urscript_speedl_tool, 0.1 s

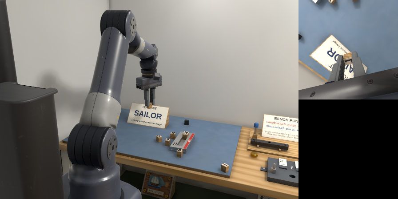R 4 400 1190, 3 100 -1, -77 2 -63, 19. Base. Camera 537, 0 31 95, 100 0 0

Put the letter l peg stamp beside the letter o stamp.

speedl(in_tool([0.272, -0.065, 0.008, 0.03, 0.12, 1.44]), a=5)
rq_move(255)
set_base([0.000, 0.000, 0.00])
